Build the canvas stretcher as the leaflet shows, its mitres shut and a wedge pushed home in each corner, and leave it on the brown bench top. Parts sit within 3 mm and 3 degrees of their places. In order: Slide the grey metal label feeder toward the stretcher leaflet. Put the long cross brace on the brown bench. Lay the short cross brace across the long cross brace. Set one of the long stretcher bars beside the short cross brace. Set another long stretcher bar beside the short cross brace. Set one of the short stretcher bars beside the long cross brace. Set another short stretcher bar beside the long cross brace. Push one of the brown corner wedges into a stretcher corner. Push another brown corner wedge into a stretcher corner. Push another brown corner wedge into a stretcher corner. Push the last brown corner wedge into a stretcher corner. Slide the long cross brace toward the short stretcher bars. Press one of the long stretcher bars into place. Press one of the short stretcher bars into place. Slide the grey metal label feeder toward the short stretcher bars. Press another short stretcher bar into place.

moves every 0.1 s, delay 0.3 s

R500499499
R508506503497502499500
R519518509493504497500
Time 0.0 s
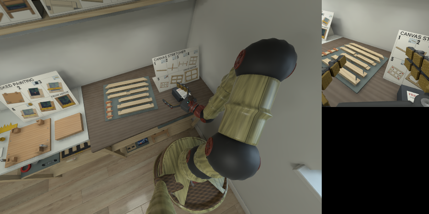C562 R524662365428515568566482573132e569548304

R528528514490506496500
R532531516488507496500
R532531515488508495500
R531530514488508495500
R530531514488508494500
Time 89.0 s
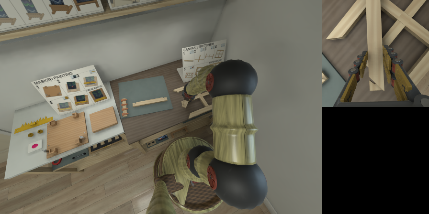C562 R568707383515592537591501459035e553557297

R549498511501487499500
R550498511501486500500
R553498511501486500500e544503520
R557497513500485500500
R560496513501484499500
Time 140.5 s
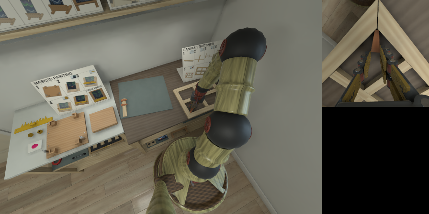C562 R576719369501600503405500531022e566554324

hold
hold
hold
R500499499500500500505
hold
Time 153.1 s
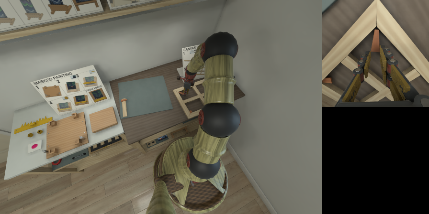C562 R563717401502600500532500595022e557564336

R500501499
R500500499
hold
R500500499
R500500499
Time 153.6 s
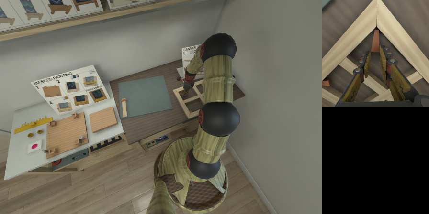C562 R563719401502600500532500595022e557566337

R500500499
R500498499
hold
hold
hold
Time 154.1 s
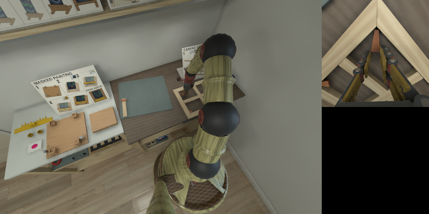C562 R563720401502600500532499595022e557566338

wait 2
R499496499
R499493499
R498493500
R497496500
R495499501
R494499502
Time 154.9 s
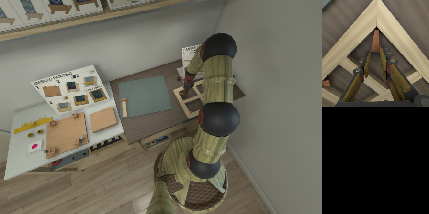C562 R563719401502600500532499595022e557566337

R491498503
R490498502
hold
hold
R500498499
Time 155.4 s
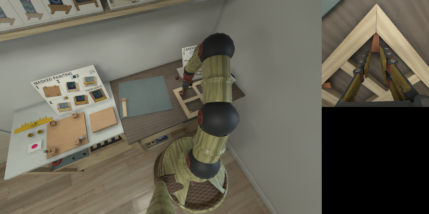C562 R560718402502600500532499595022e556566337

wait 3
R499499499
R498499499
hold
R499499499
hold
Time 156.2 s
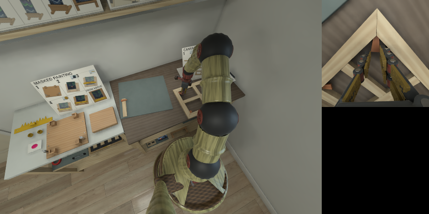C562 R559719403502600500532500595022e555566338

hold
hold
R500498499500500499505
hold
hold
hold
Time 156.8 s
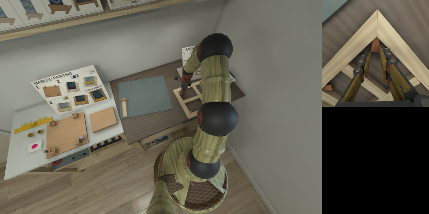C562 R558719403502600500532500595022e554566338

hold
hold
R504499497
R513500494
R515500490501502501486
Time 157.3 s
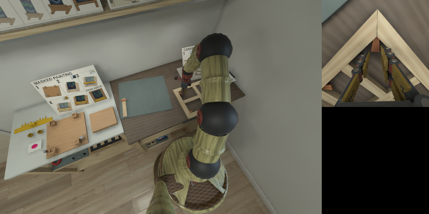C562 R558719403503600500532499595027e554566338

R507501485501505502500
R499501485501506502500
R496501490
R495499500
R491498505
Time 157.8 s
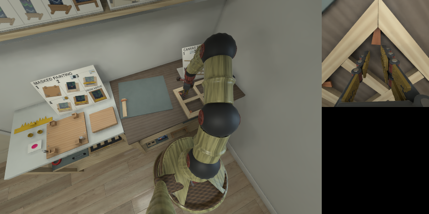C562 R562719399502600500534499594026e557565336

R489497506
R492496504
R496497501
hold
hold
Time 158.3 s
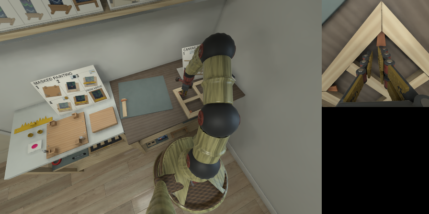C562 R559720399501600500537499593013e555565336

hold
R502497498
R503494498
R501478498
R495463498500498500500
R478463497501483500500
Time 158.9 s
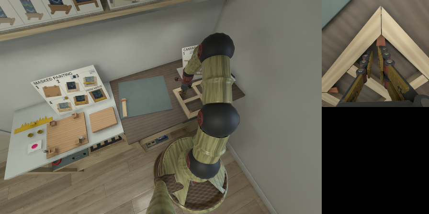C562 R558719399501600501537499593013e555565336

R458477493500466500517
R442491492499453500500
R435496493499448501500
R434498492499446501500
R434498491500445501500
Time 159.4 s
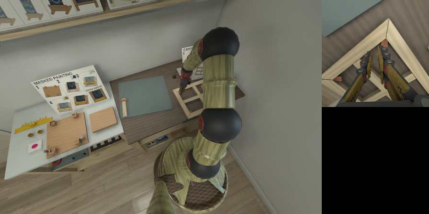C562 R550707398501600502516498599013e550557330

R434497490500445501500
R434498490499446501500
R434498491499446501500
R434499492499446502500
R434497493499446502500
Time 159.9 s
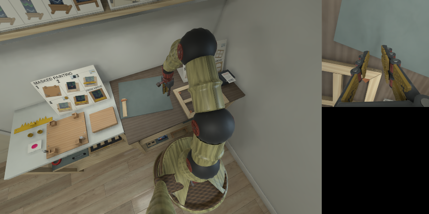C562 R518706394501600501431500572030e534557327

R435497492499446502500
R434498492500446502500
R434498491500446502500
R434498492500446501500
R434497492500446501500
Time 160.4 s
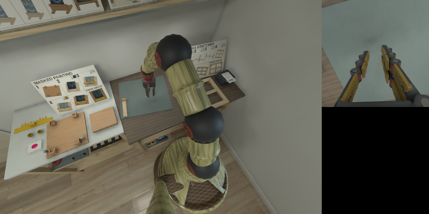C562 R485706390501600500401501487030e518560325

R435498492499446501500
R435497492499446502500
R435498492500446502500
R437499492500448502500
R448506493500458501500
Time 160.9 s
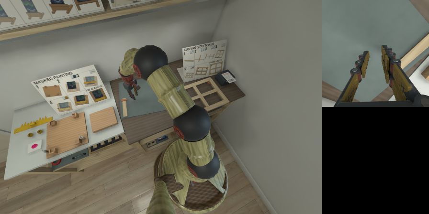C562 R452705386501600500452501412030e501567323

R463513495500469501500
R482511497500483502500
R495503499
hold
hold
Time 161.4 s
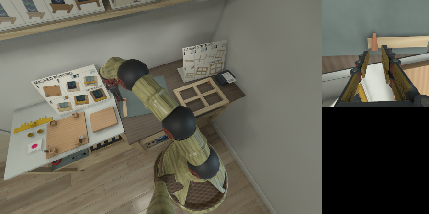C562 R424708383502600500528499404030e486579321

hold
hold
hold
R503498500
hold
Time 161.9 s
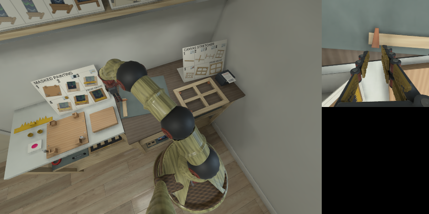C562 R422709383500600500534500406030e485580321

hold
hold
R501504499
R501510499
R502514498
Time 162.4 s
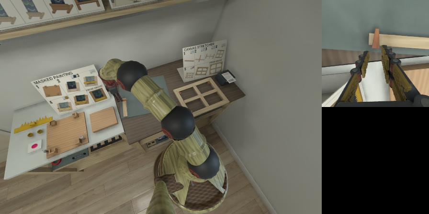C562 R423709383500600500533500406030e486580321

R501512499
R501507499
R502503499
R502500499
hold
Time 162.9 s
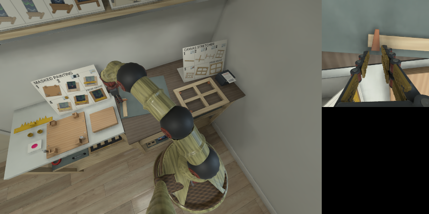C562 R423715383500600500533500406030e485583322

hold
R501498499500500500491
hold
hold
hold
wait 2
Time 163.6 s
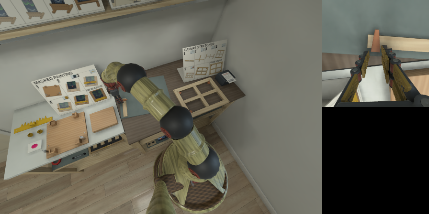C562 R423716382500600500533500406030e484584323

hold
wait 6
R502497499
hold
hold
R501498499
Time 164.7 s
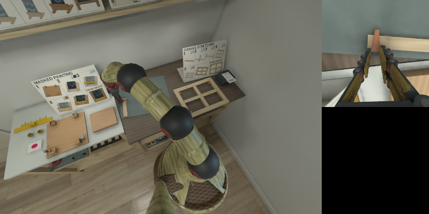C562 R423716382500600500533500406022e484584323

hold
R505491499
R514480500500501500500
R530475501500503500500
R549483501500505500500
R563494501500506500500
R568498502500506500500
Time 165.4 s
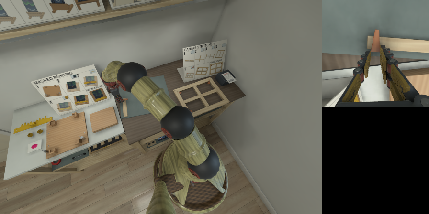C562 R424714382500600500533500406022e486581322

R567498503500506500500
R566498502500506500500
R567499502500506499500
R567498502500506499500
R567498502499506499500
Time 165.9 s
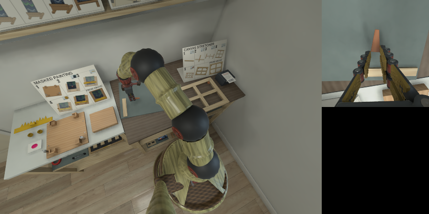C562 R453709384499600500524501403022e501568322

R567498502500506499500
R567499502500506499500
R567498503500506499500
R567498503500506500500
R567498503500506500500
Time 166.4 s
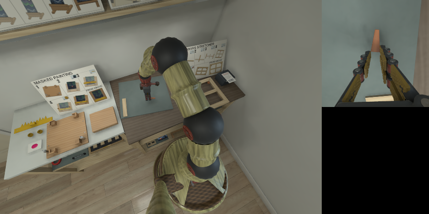C562 R486709386499600500514500401022e518560324

R566498502500506499500
R566498502500506499500
R566498503500506499500
R567499503500506499500
R567498503500506499500
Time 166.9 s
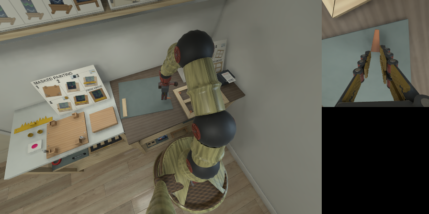C562 R519709387498600500503500400022e535556325

R567498503500506499500
R567498504500506499500
R567498504500506499500
R566498504500506499500
R566498503501506499500
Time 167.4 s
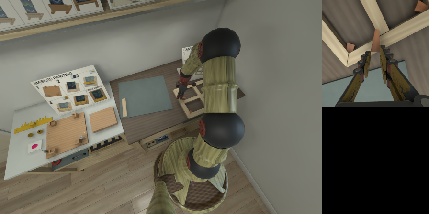C562 R552709389498600500492500400022e553555326

R566499503500506499500
R566499503500506499500
R566498504500506499500
R566498504500506499500
R566498504501506498500
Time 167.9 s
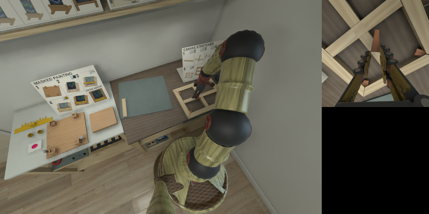C562 R585709390498600500482500402022e570558327

R565499503500506498500
R556503503500505499500
R541511503500504499500
R522515501
R508508500
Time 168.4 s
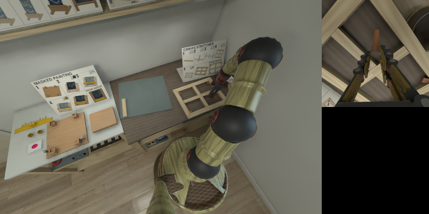C562 R617710392498600500472500404022e587563327

R501500500
hold
hold
hold
hold
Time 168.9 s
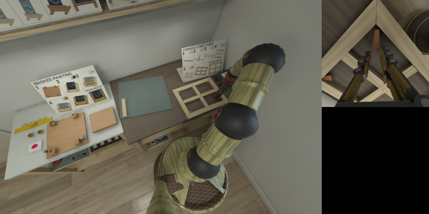C562 R629714393498600500468500405022e593569329

hold
R498498499
hold
hold
hold
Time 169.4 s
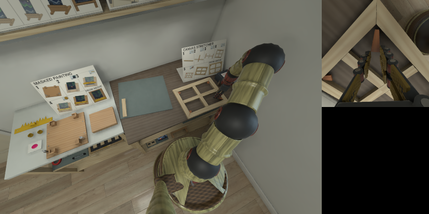C562 R629714393499600500468500405022e593569329

hold
R501499499501500500500
R503500499
R503501499501500500500
R502502499
R500503499
R499504499
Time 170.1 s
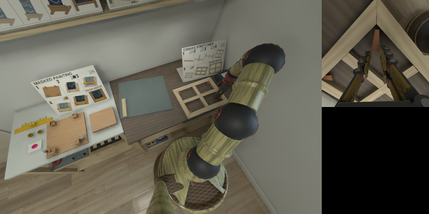C562 R630715393499600501469501405022e593569329

R499504499
R499505499
R500504499
R499504499
R499502499501500499500
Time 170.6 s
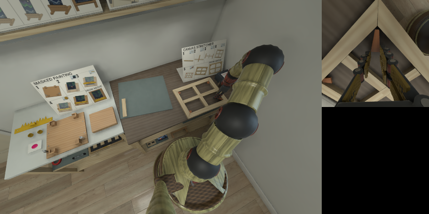C562 R630717393499600501469501405022e594571330

R499501498
hold
R500499499
R500500499
R499501499
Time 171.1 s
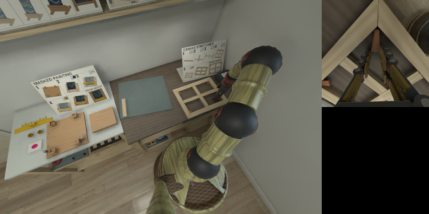C562 R630720393499600502469502405022e594572331

R499500499
R499500499
hold
R499498499
hold
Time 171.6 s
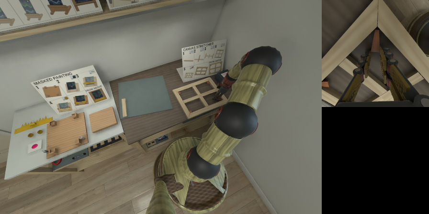C562 R630720393499600502469502405022e595573331

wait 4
R499495499
R500493499
R501493498
R502496497
R504498497
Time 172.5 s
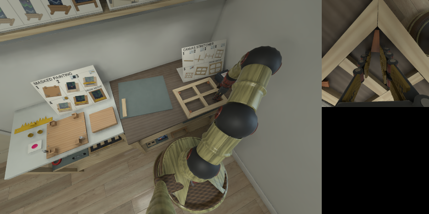C562 R630720393499600502469502405022e595572331

R506498497
R508498495
R508498494
R506498495
hold
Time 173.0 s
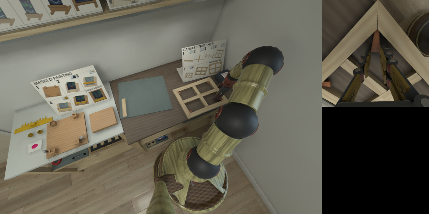C562 R632719392499600502469502405022e595572330

hold
hold
hold
hold
hold
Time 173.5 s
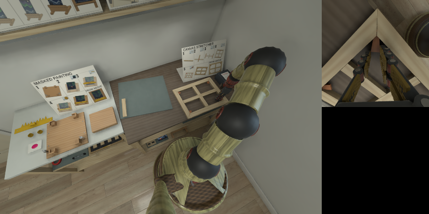C562 R634719391499600502469502405022e597572329

hold
R499498499500500500505
hold
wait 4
R494498500
R486499503
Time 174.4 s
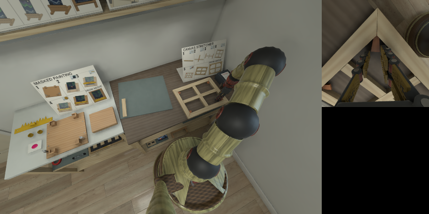C562 R634719391499600502469502405027e597572329

R484500508500502500486
R492502513499505499500
R500502513499506499500
R503502507
R505499499
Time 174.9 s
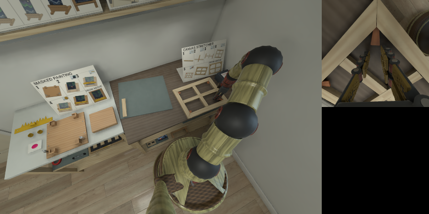C562 R630719394499600502467501406027e595572331

R510496492
R511495490
R508496493
R503497497
hold
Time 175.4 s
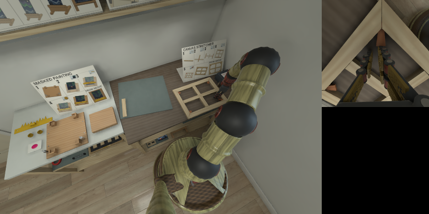C562 R633720395500600501463501407013e595574332

hold
hold
R498497499
R496494500
R495478500
R492463498500501500500
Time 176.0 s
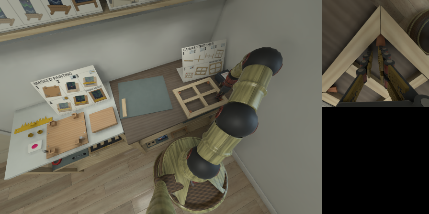C562 R635720394500600501463501407013e596574331

R478463491500505500500
R460476484500510500500
R444489478500514500500
R438494477499515500500
R436497475499516500500
